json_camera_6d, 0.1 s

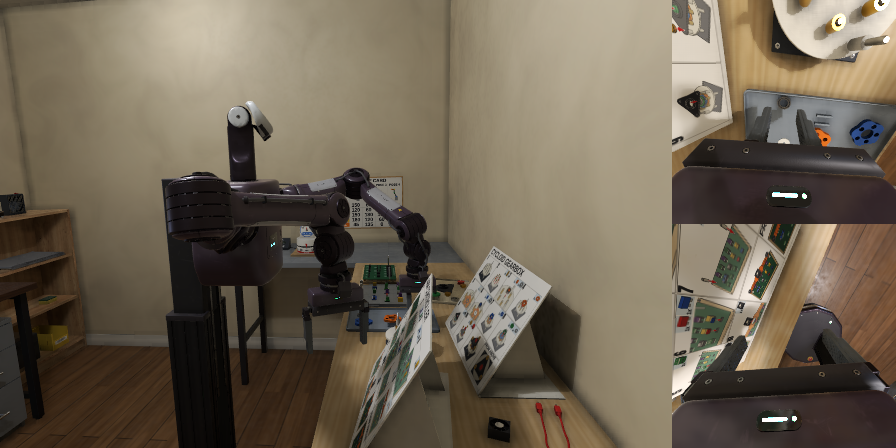R 2 253 859, 3 99 15, -95 8 -30, 110. L 260 283 1283, 3 99 15, -100 2 8, 35. Base. Camera 545, -3 -99 -15
{"right": {"position": [0.002, 0.253, 0.859], "rotation": [0.304, 0.137, -0.943, -0.952, 0.076, -0.296], "gripper": 0.110}, "left": {"position": [0.260, 0.283, 1.283], "rotation": [-0.081, 0.151, -0.985, -0.996, 0.021, 0.085], "gripper": 0.035}, "base": [0.000, 0.000, 0.000]}

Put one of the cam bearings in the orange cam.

{"right": {"position": [0.002, 0.253, 0.859], "rotation": [0.304, 0.137, -0.943, -0.952, 0.075, -0.296], "gripper": 0.110}, "left": {"position": [0.260, 0.285, 1.283], "rotation": [-0.077, 0.150, -0.986, -0.996, 0.021, 0.081], "gripper": 0.035}, "base": [0.000, 0.000, 0.000]}
